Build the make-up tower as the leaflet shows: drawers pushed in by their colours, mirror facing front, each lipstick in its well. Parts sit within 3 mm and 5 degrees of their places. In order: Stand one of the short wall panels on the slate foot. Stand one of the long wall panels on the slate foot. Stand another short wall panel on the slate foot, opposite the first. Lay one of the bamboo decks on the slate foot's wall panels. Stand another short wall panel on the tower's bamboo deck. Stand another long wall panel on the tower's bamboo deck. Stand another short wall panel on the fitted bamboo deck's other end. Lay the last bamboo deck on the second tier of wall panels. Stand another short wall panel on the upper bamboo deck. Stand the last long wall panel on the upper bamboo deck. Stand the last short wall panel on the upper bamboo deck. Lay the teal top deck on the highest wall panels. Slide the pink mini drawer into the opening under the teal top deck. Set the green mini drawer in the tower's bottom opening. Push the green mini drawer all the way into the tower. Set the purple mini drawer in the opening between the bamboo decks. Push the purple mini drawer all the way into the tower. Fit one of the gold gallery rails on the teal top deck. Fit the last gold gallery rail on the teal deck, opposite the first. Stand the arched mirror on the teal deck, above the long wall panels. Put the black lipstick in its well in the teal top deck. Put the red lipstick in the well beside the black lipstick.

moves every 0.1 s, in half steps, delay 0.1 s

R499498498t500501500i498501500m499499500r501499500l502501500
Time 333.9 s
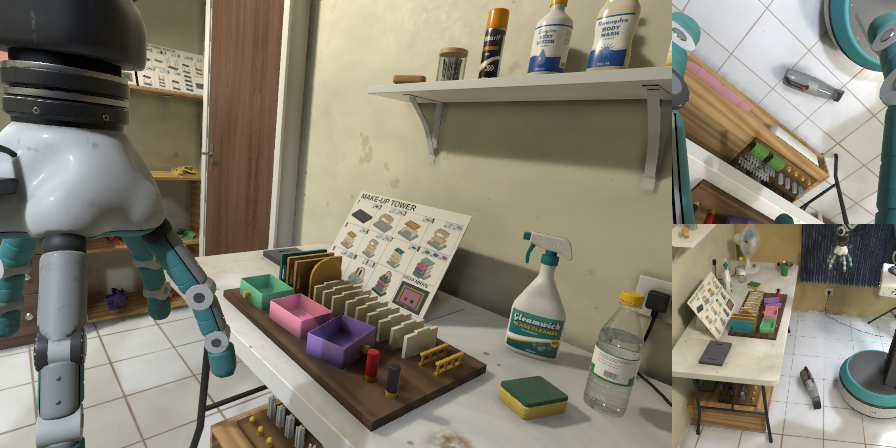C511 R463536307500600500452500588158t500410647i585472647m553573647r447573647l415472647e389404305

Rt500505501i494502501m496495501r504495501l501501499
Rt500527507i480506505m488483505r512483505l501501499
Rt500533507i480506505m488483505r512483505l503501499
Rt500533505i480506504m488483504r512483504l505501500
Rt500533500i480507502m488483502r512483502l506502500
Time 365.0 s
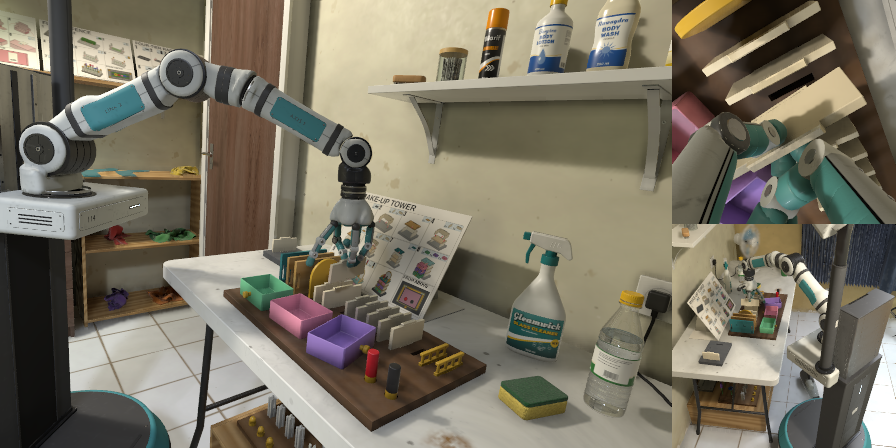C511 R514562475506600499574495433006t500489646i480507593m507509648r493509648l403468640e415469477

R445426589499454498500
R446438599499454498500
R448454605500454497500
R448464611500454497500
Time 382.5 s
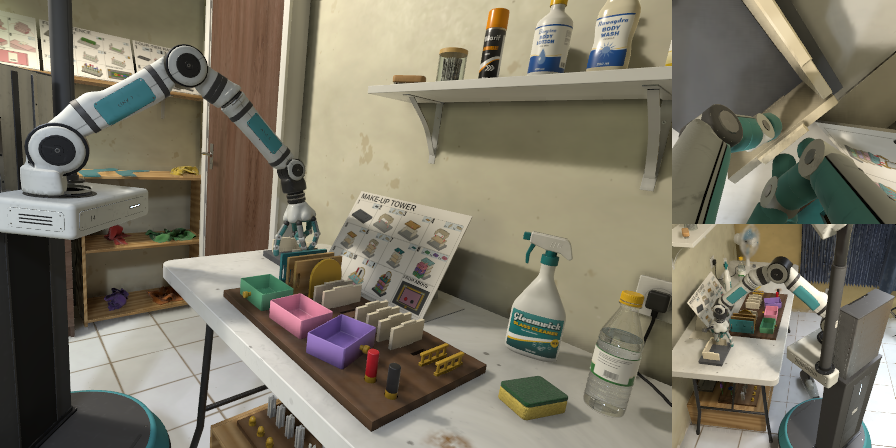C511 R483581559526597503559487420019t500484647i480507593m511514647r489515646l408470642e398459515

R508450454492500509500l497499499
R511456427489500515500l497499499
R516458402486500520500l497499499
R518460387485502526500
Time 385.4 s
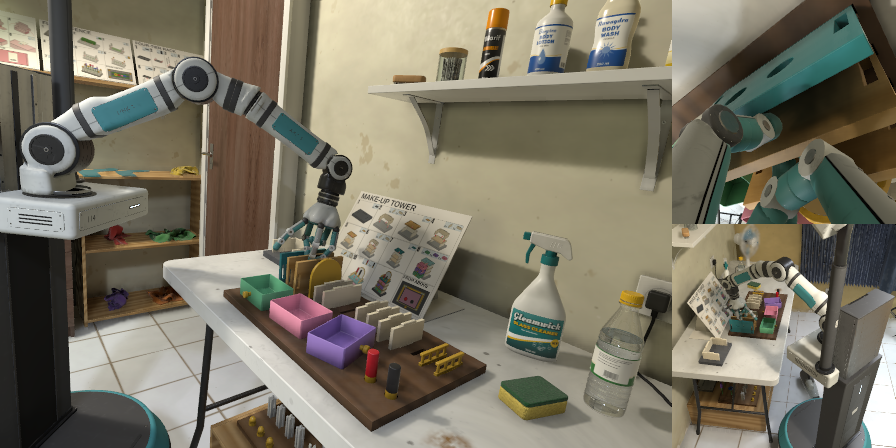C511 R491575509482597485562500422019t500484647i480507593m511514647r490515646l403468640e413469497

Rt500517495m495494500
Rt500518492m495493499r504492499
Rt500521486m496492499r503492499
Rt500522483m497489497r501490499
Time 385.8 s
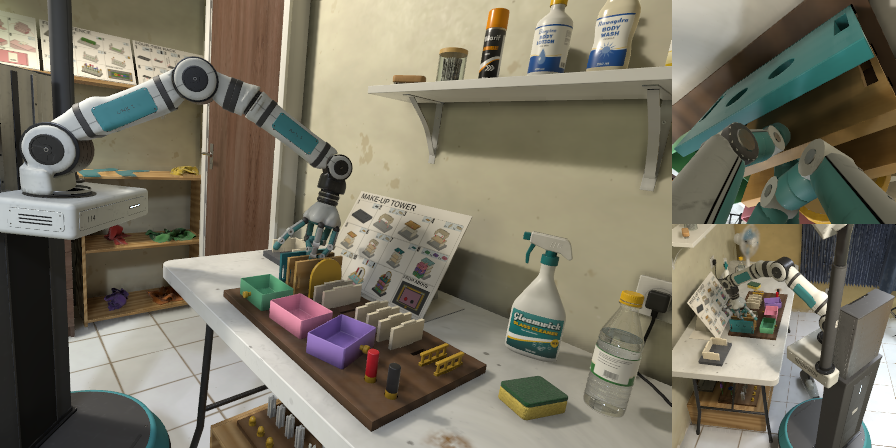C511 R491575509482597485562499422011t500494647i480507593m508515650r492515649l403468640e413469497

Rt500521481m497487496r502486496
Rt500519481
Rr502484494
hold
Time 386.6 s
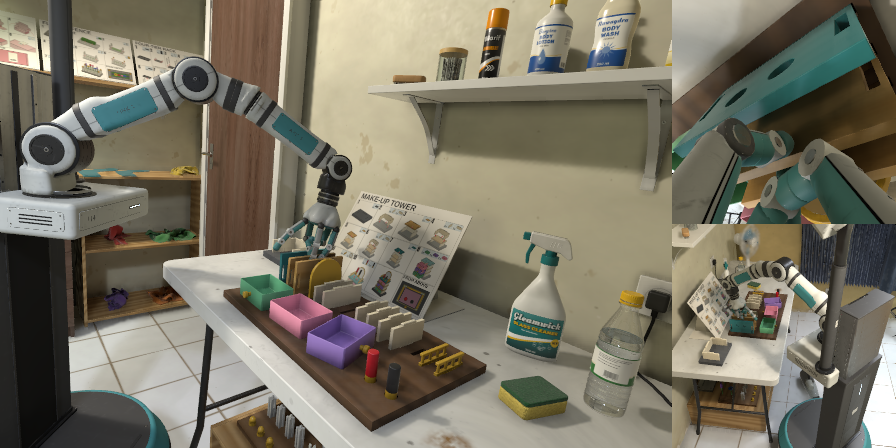C511 R492575508482597485562499422011t500497642i480507593m507517652r492517652l403468640e413469497

hold
R497486500497500500500
R497474500493498495500
R494468502483494486500
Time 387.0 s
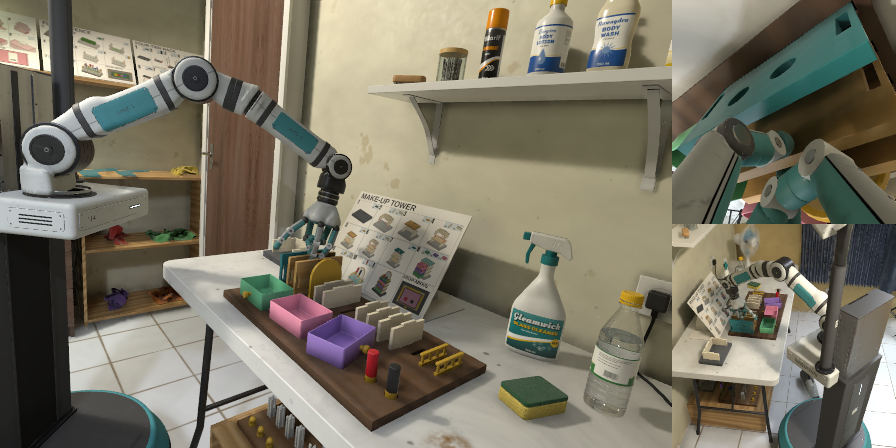C511 R492574508483597483562497422011t500497642i480507593m507517652r492517652l403468640e413469497

R491470502472492477500
R491462505460488469500
R494446502457488466500
R498412501482496473500
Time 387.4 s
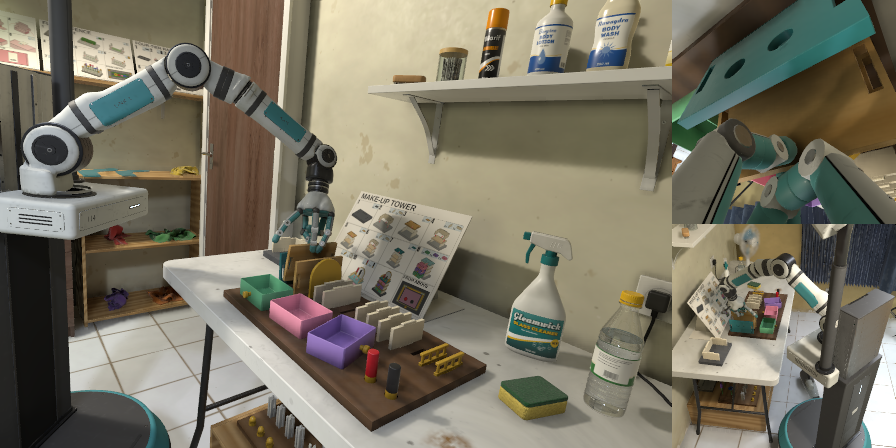C511 R491566509503591460565467431009t500500639i480507593m507517652r492517652l403468640e406461502

R503382495514508485500
R506374492542518493500
R504384499561522495500
R501400510573522496500
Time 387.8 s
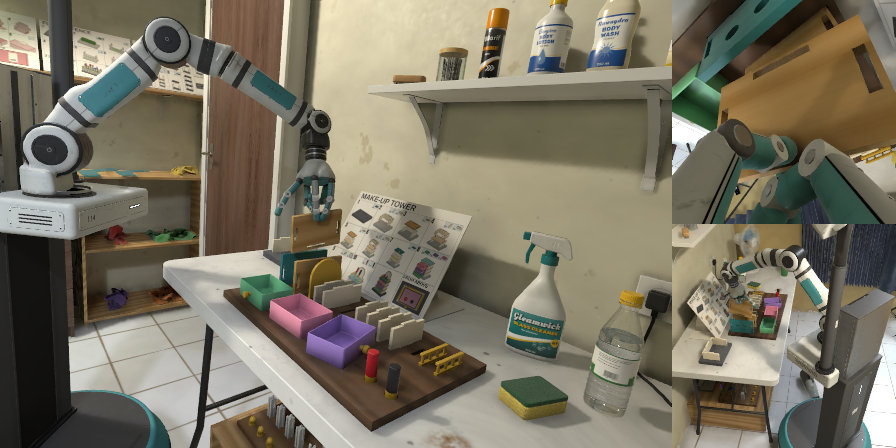C511 R492543509511596473555472421009t500500639i480507593m507517652r492517652l403468640e395449498

R493418519575520496500
R488442529575518499500
R482458537575518499500
R477476544575522501500
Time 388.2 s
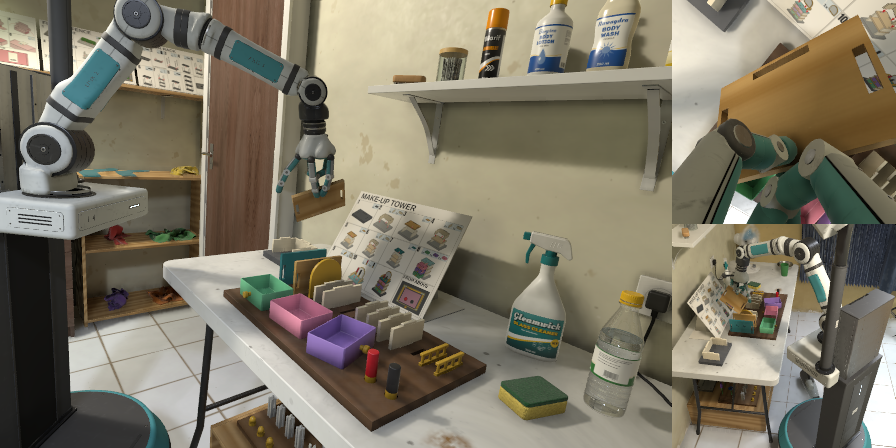C511 R490528516513596525542518411009t500501639i480507593m507517652r492517652l403468640e386441487

R472490550574524503500
R469506559572526504500
R466518561568530505500
R463530564560534509500
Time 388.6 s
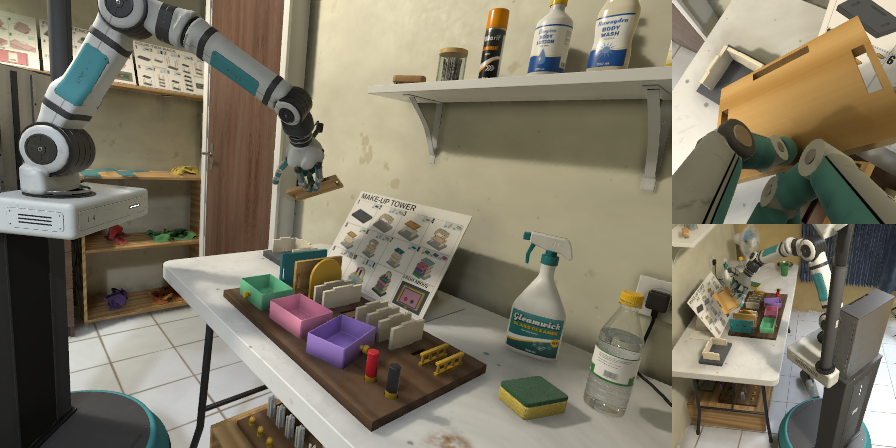C511 R485527529520571567526562426009t500501639i480507593m507517652r492517652l403468640e381438482

R461540565554534511500
R461550568544534512500
R459558569536536514500
R456566572529536515500
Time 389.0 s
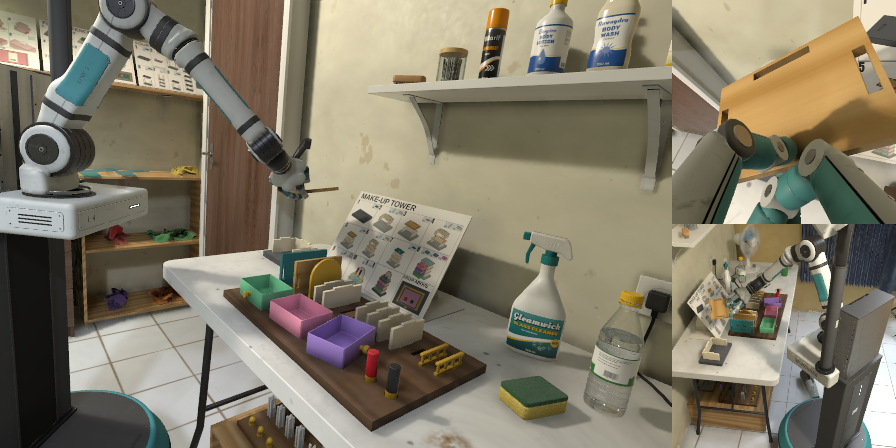C511 R478534542532548581506585447009t500501639i480507593m507517652r492517652l403468640e380437484

R453576574522536516500
R455580570513534515500
R460578561506530513500
R467570547501524510500
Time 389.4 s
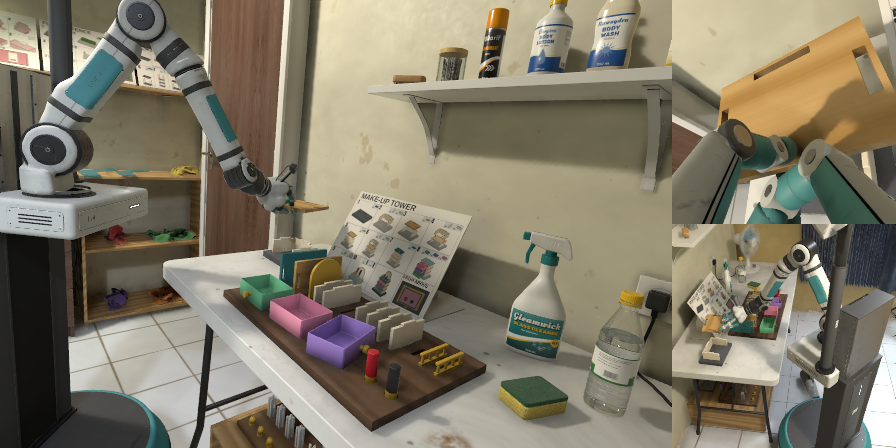C511 R469551560550541576482591464009t500501639i480507593m507517652r492517652l403468640e383440493

R476554531499518508500
R485534516500510506500
R494514505498504501500
R497500500
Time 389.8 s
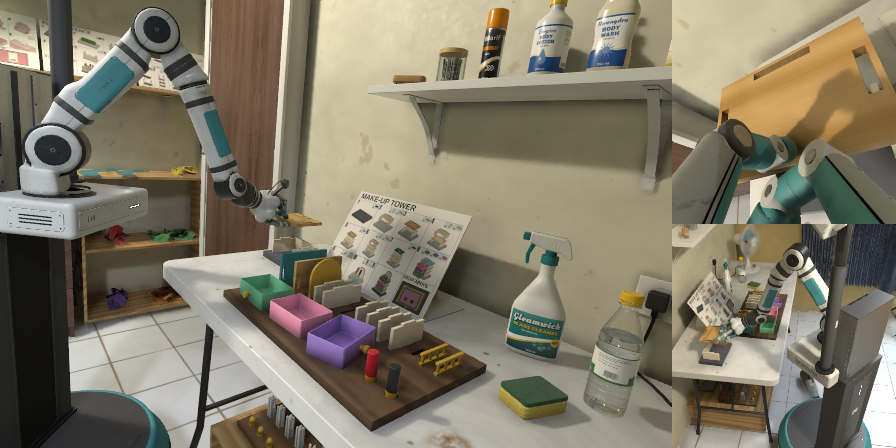C511 R465562566556544571473590466009t500501639i480507593m507517652r492517652l403468640e387444501

hold
hold
hold
R500526500500502500500
R498554501
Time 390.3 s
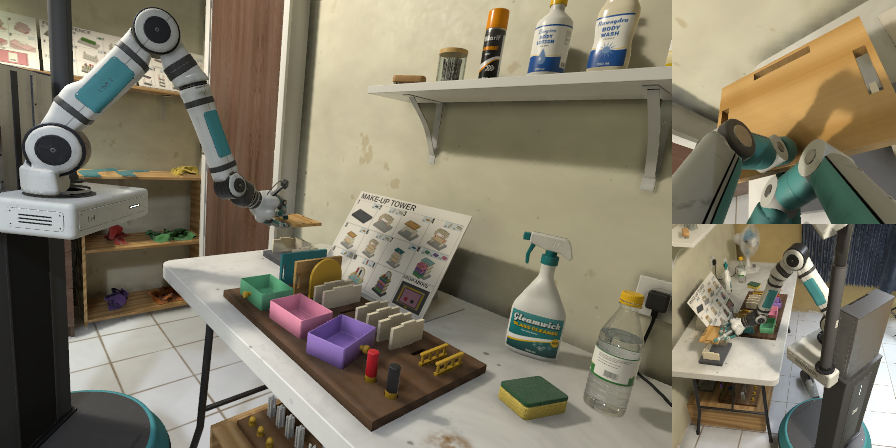C511 R465562566556544570473590465009t500501639i480507593m507517652r492517652l403468640e386444502

R497562500
R497550500499502498500
R499526498
R499506498
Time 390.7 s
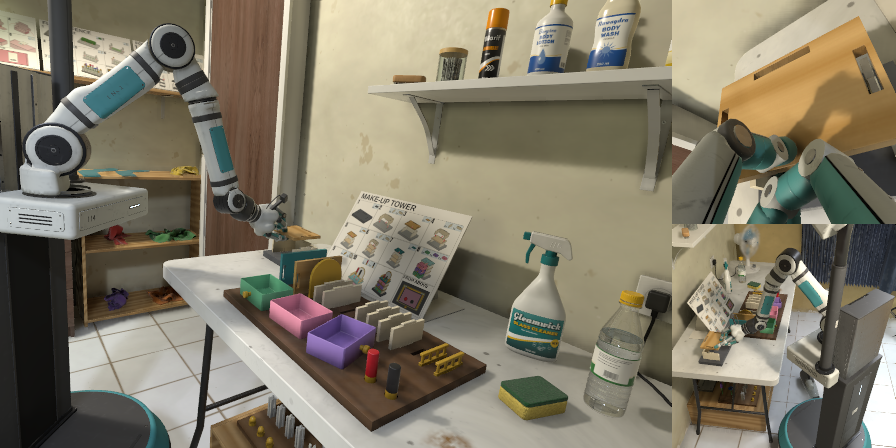C511 R465574566557545569472590465009t500501639i480507593m507517652r492517652l403468640e394452506

R497498497
hold
hold
hold
R497506497
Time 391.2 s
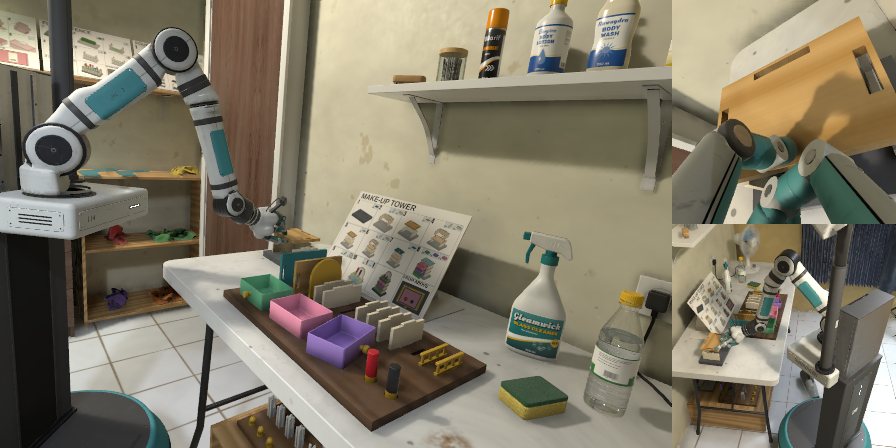C511 R465575566558545569472589465009t500501639i480507593m507517652r492517652l403468640e395452507

R497516497500500500500
R499516496
R499510498
R499506498
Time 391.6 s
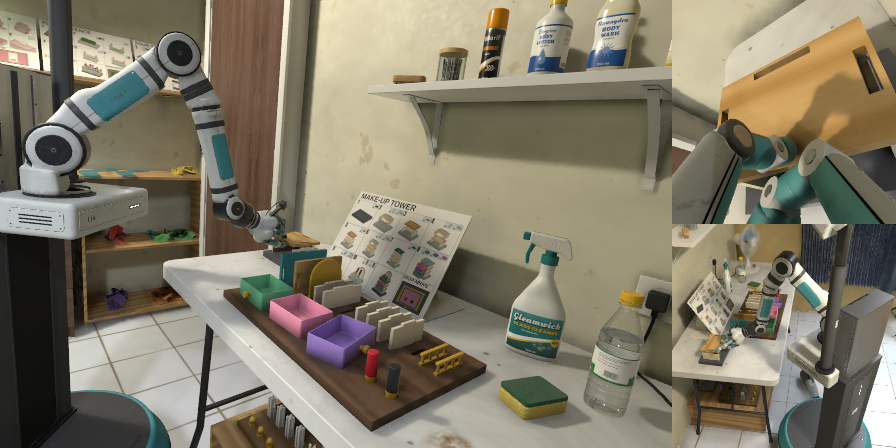C511 R465579566557545568472589465009t500501639i480507593m507517652r492517652l403468640e397454507

R497506500
R497506497
R499504498
R499502498
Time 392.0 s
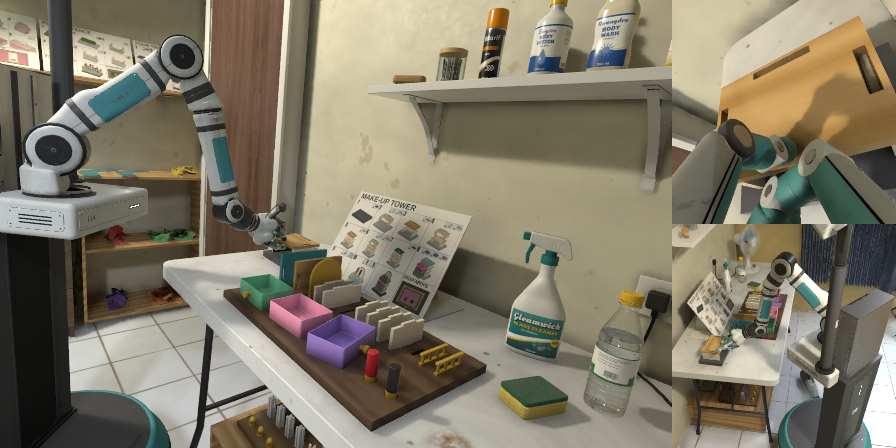C511 R465580566557545568472589465009t500501639i480507593m507517652r492517652l403468640e398456508

R497502497
hold
R499498498
hold
hold
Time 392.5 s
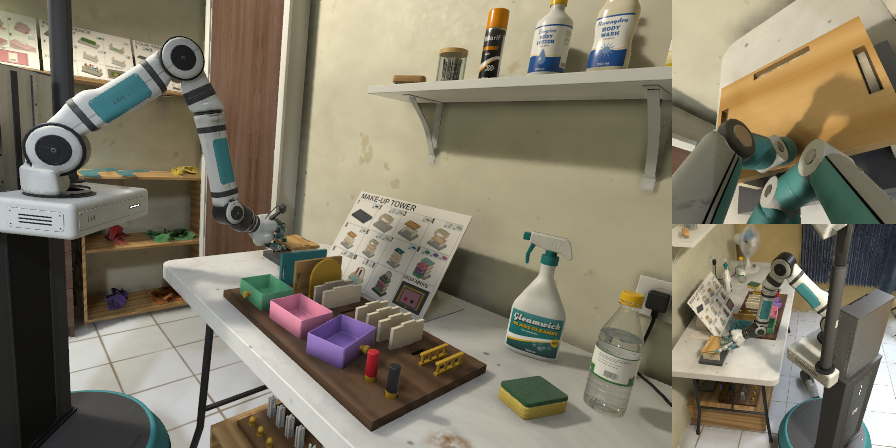C511 R465581566557545568472589465009t500501639i480507593m507517652r492517652l403468640e399457508

hold
Rt500498500m502502500r498502500l507502504
Rt500474511m504505500r496504500l511504505
Rt500472512m508505500r493505500
Rt500469512m509504500r492505500l508503503
Rt500493502m506503499r494505499l507502501
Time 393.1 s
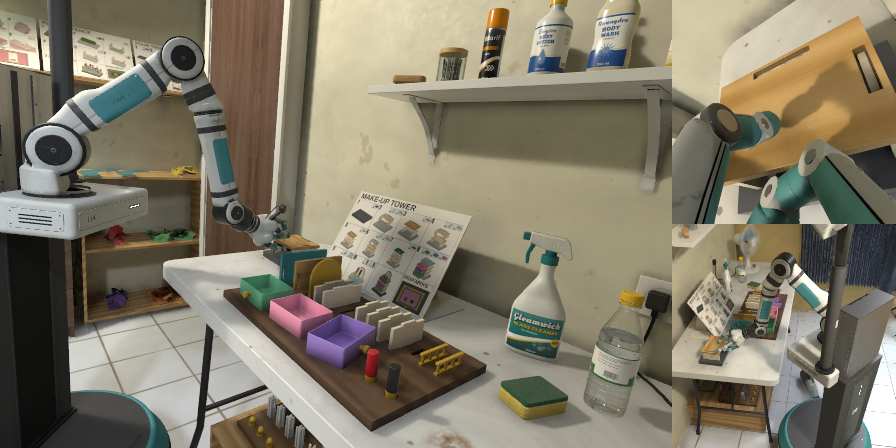C511 R465581566557545569472589465031t500478649i480507593m512521652r488520652l412472645e399457508

Rt500507497l507502501
Rt500513495m501502498r499501498l507502501
Rt500510497m501501498r500499497l506502501
Rm500500497r501498497
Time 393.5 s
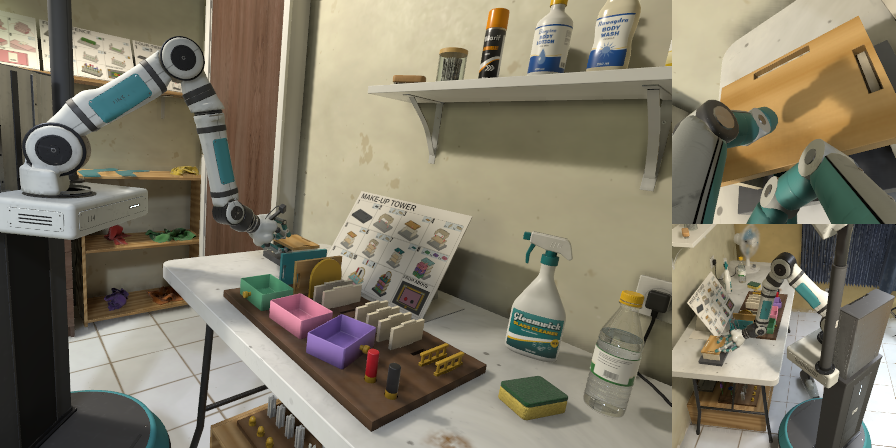C511 R465581566557545569472589465035t500480648i480507593m516523650r484524650l420474646e399457508

Rm499498497r501498497
hold
hold
R488502492
R478504484
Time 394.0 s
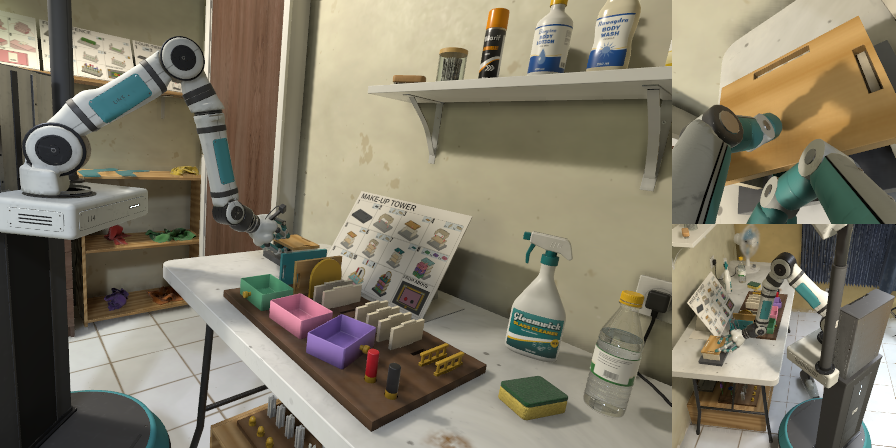C511 R465581566557545569472589465030t500484647i480507593m515521647r485521647l423475647e399457508

R469502476
R462498472
R469486476
R480470486
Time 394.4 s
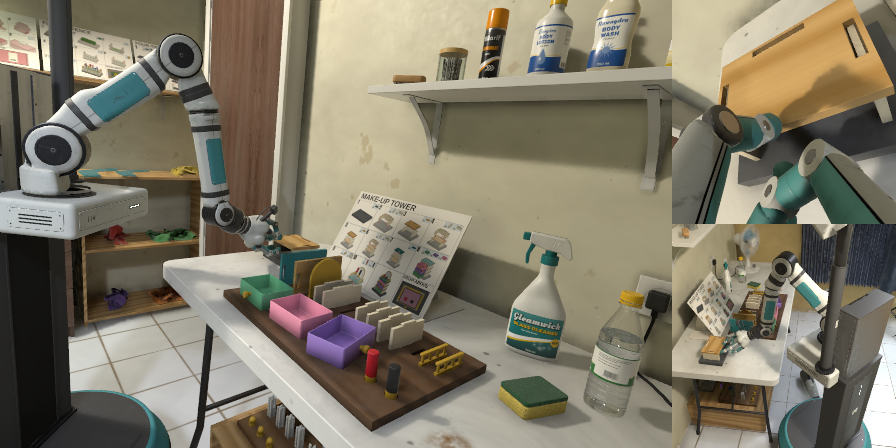C511 R458582561557545568472589465030t500484647i480507593m515521647r485521646l423475647e398455507

R495452497503500495500
R503440503505500490500
R505444503503500492500
R503456500502500493500
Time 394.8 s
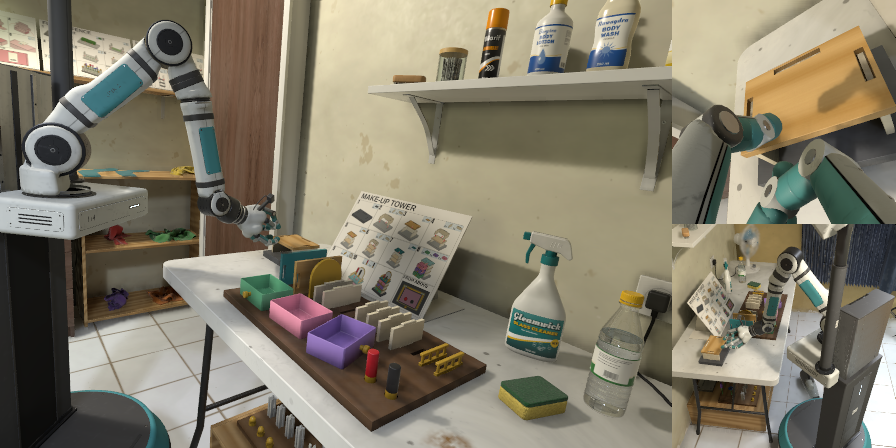C511 R458571561559541569476591467030t500484647i480507593m515521647r485521646l423475647e393449504

R500476500
hold
hold
hold
hold
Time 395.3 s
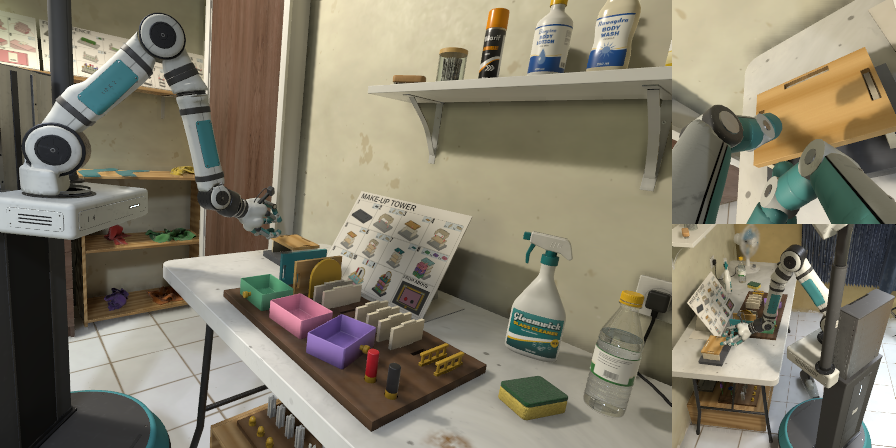C511 R458567561560539569478592467030t500484647i480507593m515521647r485521646l423475647e389446503

B497497502
B492491505
B485483508
B479477511
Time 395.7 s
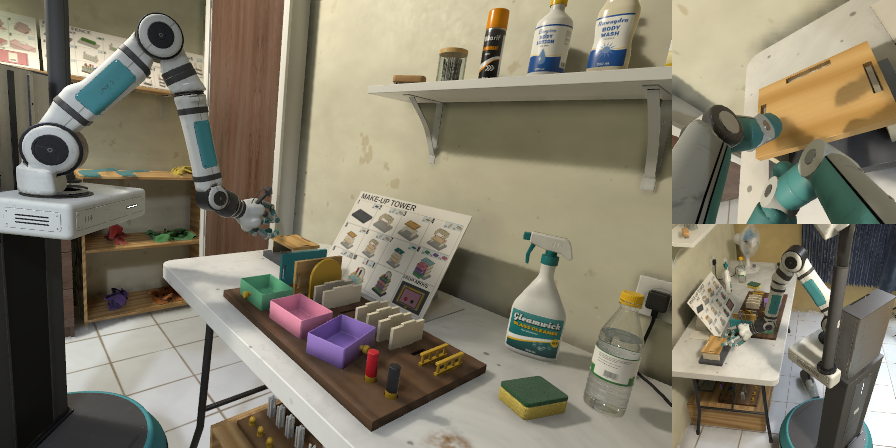C511 R455567560560539570478592467030t500484647i480507593m515521647r485521646l423475647e388446502

B474471514
B469466517
B465460519
B462456521
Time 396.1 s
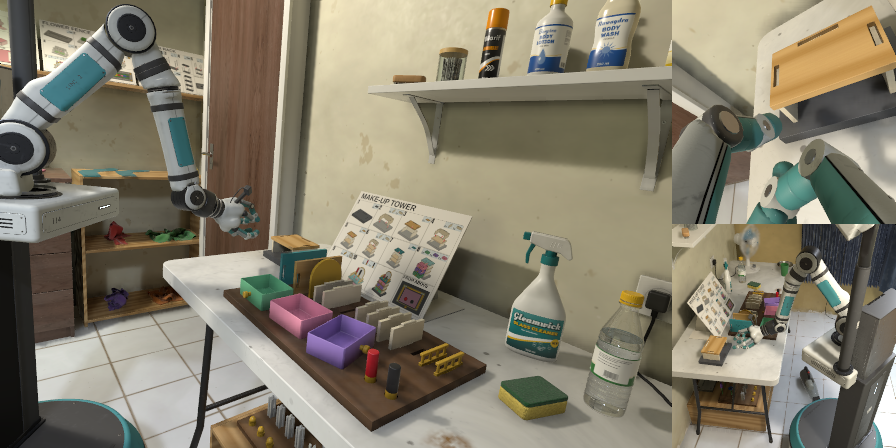C511 R439567553556539573480592466030t500484647i480507593m515521647r485521646l423475647e375446492

B459453524
B456451525
B455449525
B454447526
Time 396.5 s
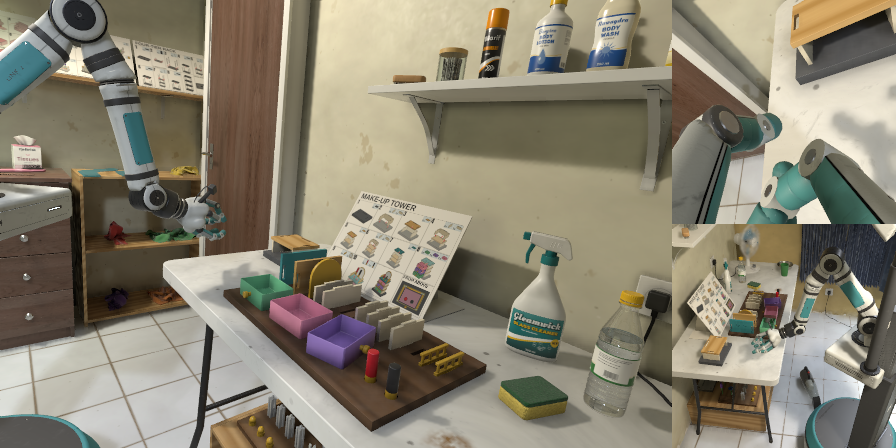C511 R415567540551539577483592465030t500484647i480507593m515521647r485521646l423475647e357446476

B455447526
B456449525
B457451524
B459454523
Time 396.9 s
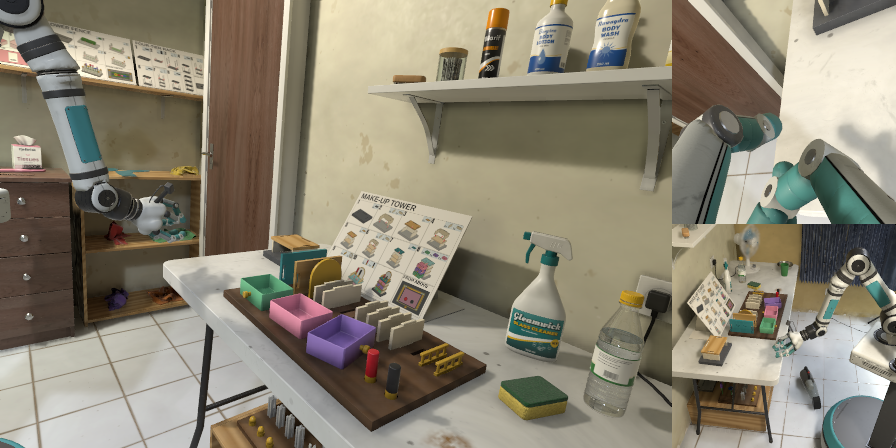C511 R390567524545539580485592463030t500484647i480507593m515521647r485521646l423475647e337446456

B462458521
B467462519
B471467516
B476473514
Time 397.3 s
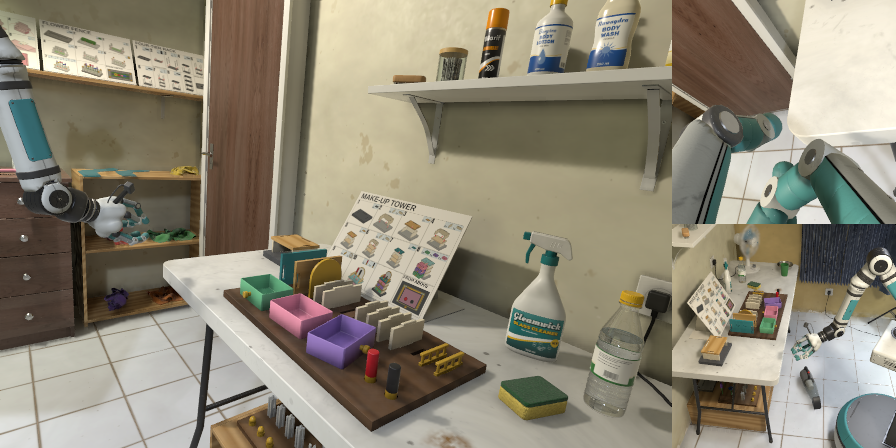C511 R371567511540539583488592463030t500484647i480507593m515521647r485521646l423475647e322447439

B481479511
B487485507
B493492503
hold
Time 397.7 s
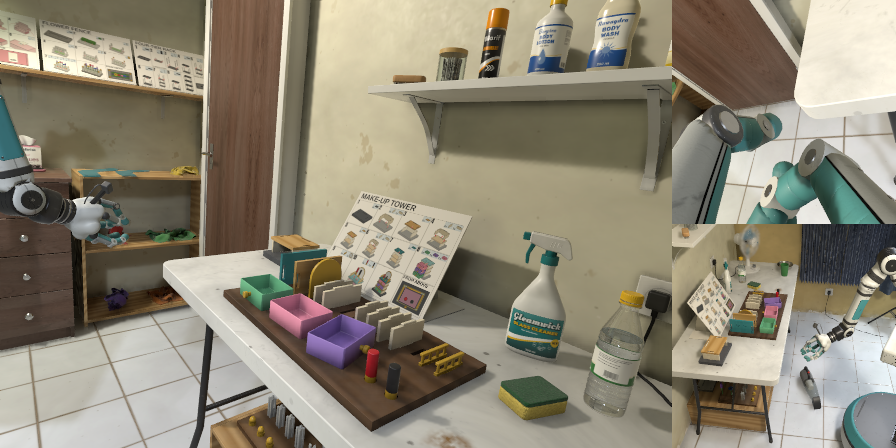C511 R363567504538539584489592462030t500484647i480507593m515521647r485521646l423475647e314447429

hold
hold
hold
R499496496
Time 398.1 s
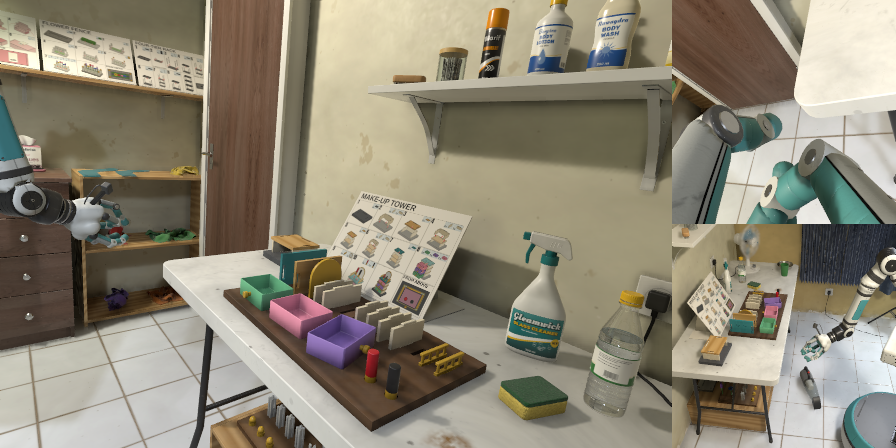C511 R363567504538539584489592462030t500484647i480507593m515521647r485521646l423475647e314447428

hold
hold
hold
B503496501
B508490504
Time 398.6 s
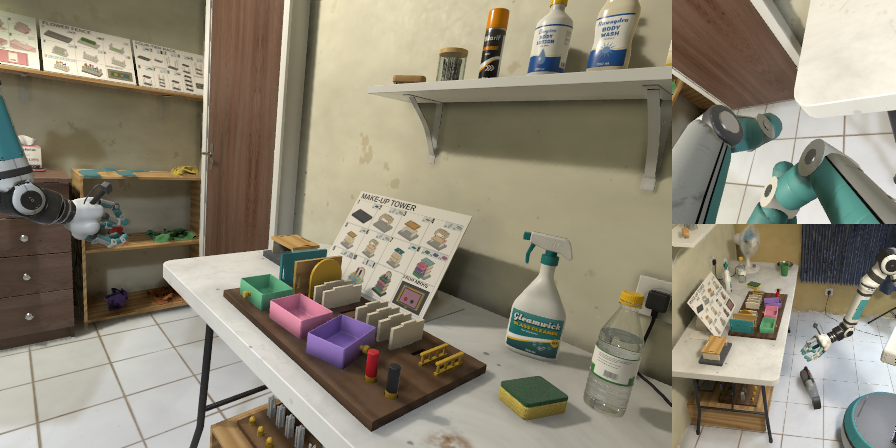C511 R363567504538539584489592462030t500484647i480507593m515521647r485521646l423475647e314446428

B514482507
B520475509
B525469512
B529463514
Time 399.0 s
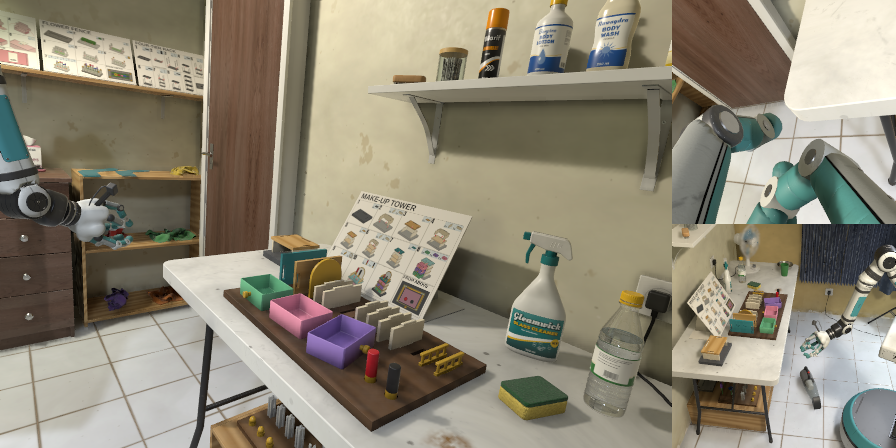C511 R369567499536539585490592462030t500484647i480507593m515521647r485521646l423475647e320446424

B534458516
B537453518
B540450519
B542448520
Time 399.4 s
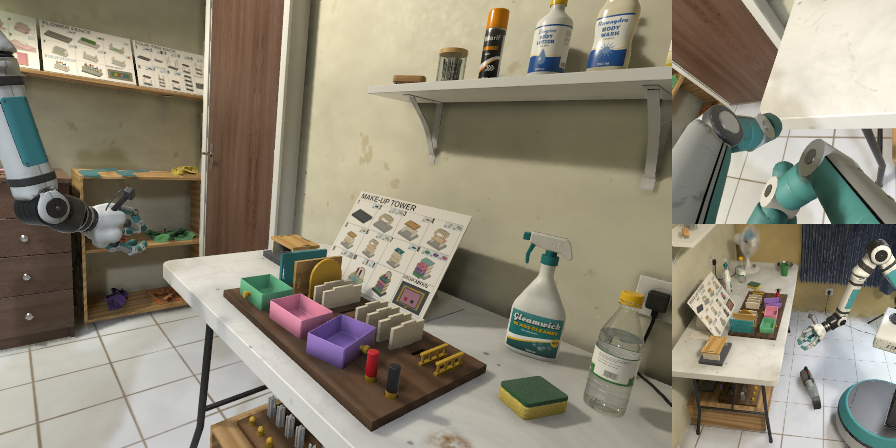C511 R383567491531539587491592461030t500484647i480507593m515521647r485521646l423475647e337446413

B543447521
B543446521
B543447520
B542448519
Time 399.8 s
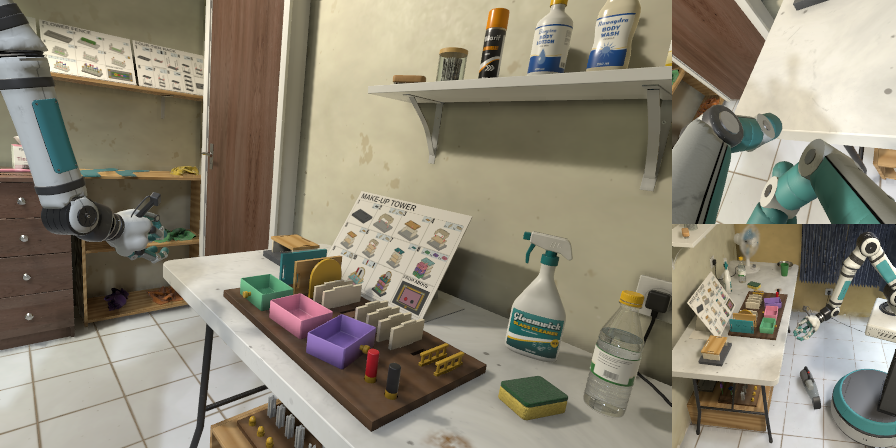C511 R401567481526539588494592461030t500484647i480507593m515521647r485521646l423475647e360446401

B540451519
B537454518
B533459516
B528464513
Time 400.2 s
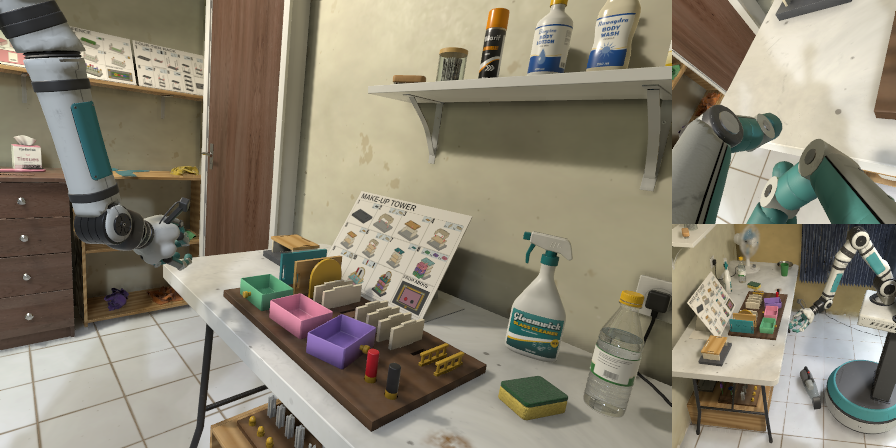C511 R417567474521539590496592461030t500484647i480507593m515521647r485521646l423475647e381446391

B523470511
B518477509
B513484506
B507491504
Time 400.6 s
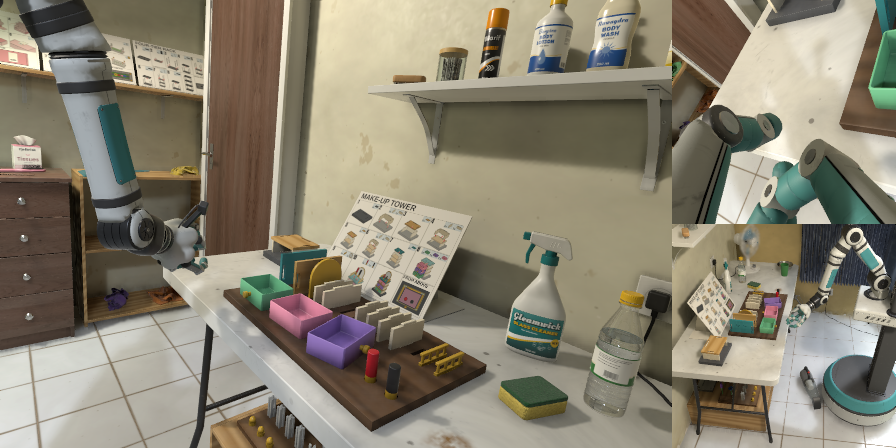C511 R427567469518539590497592461030t500484647i480507593m515521647r485521646l423475647e395446385

hold
hold
hold
hold
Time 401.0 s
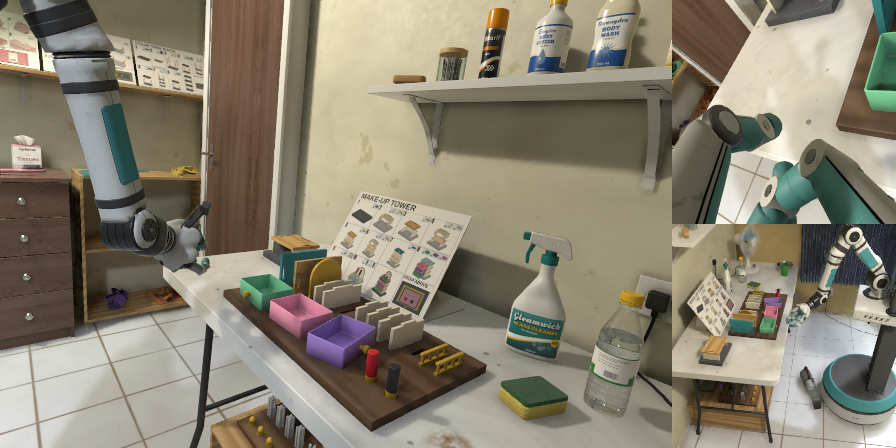C511 R427567469518539590498592461030t500484647i480507593m515521647r485521646l423475647e397446384

hold
hold
hold
R513490494500490487500
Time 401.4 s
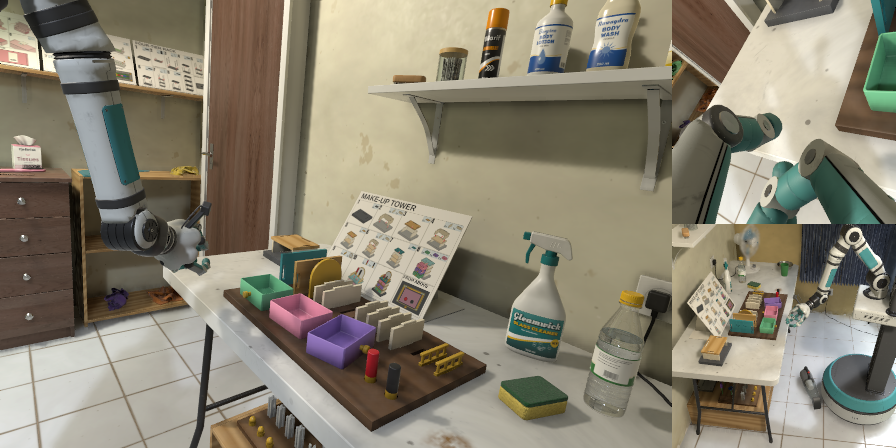C511 R428567469518539590497592461030t500484647i480507593m515521647r485521646l423475647e397446384

R531484490498480473500
R554480483497472460500
R567480479497468450500
R578480478496464443500
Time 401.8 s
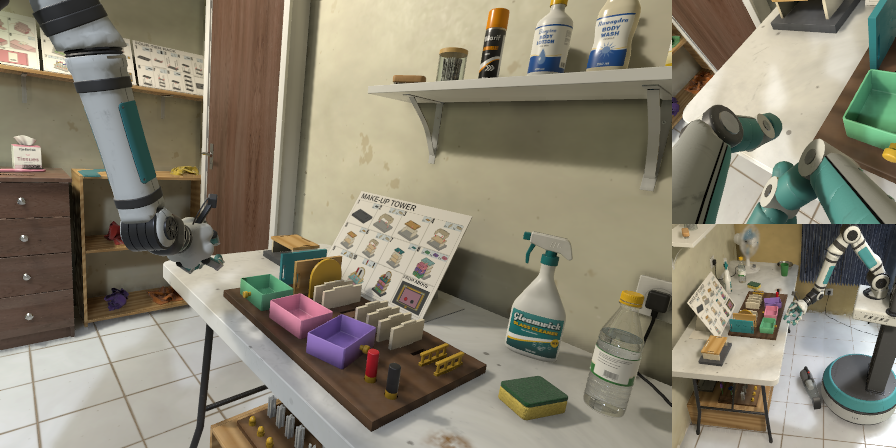C511 R436564467512537592525589461030t500484647i480507593m515521647r485521646l423475647e401446381

R584482475495460439500
R587486473495460436500
R588488474495460436500
R585492477493460437500
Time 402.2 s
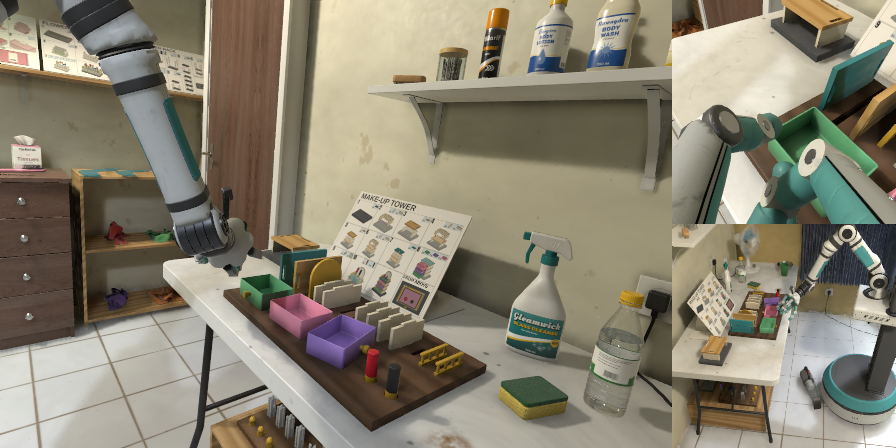C511 R454561462502538593572564472030t500484647i480507593m515521647r485521646l424475647e411448374

R584492475492462438500
R581494475493462440500
R583496476492460438500
R581498478490458440500
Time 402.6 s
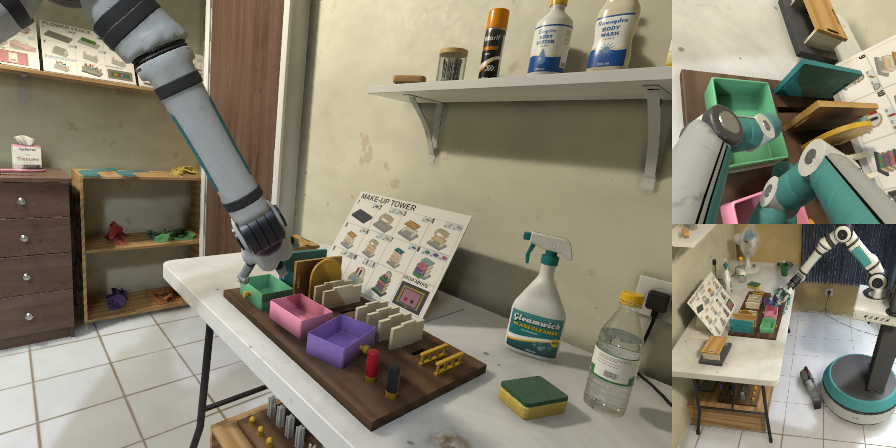C511 R472560457493544590597522496030t500484647i480507593m515521647r485521646l424475647e419453370

R578498478489458441500
R578500478488460440500
R577500479488458440500
R577502479486458441500
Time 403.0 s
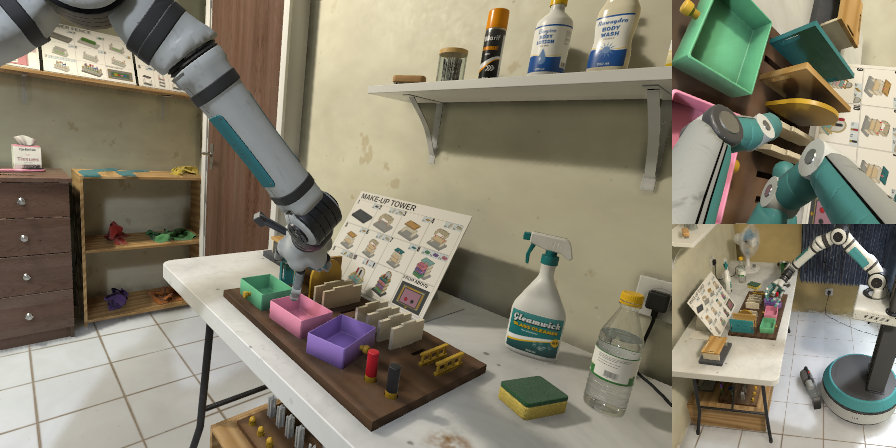C511 R490561452489556582594478528030t500484647i480507593m515521647r485521646l424475647e426458368

R575504480484458442500
R572506480483456443500
R572506480480454446500
R572508480478454447500
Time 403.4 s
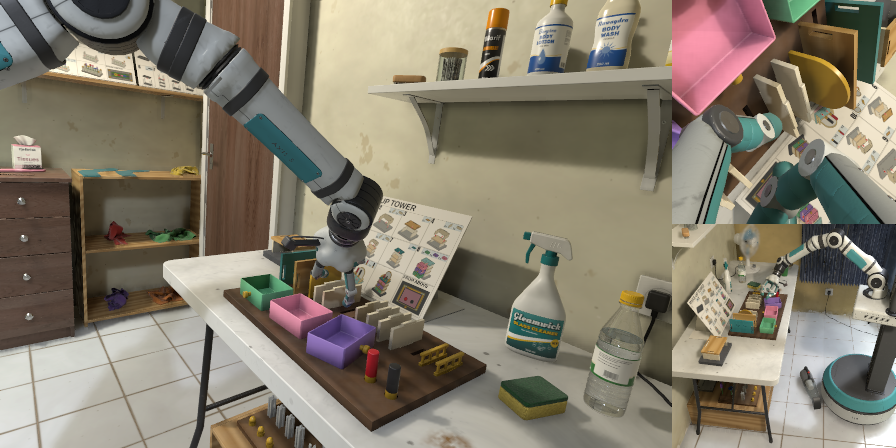C511 R507563448490570571562449560030t500484647i480507593m515521647r485521646l424475647e432465369

R572510480478454447500
R571512481476454447500
R569512483474454448500
R567514482473452450500
